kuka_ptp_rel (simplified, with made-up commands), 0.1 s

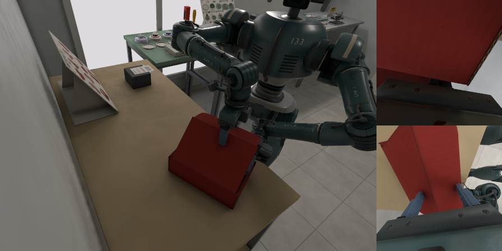R joints 97 9 -92 76 103 -93 -25, 466 12 180, -11 -1 -99, -99 -4 11, 81. L joints 79 23 -125 114 -15 -104 128, 504 107 104, 99 12 -8, -13 99 -9, 2. Torso joints 391. Base. Camera 958 153 620, -65 -39 -66, -57 82 8

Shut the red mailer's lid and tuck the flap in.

L: GRIP(0.0)
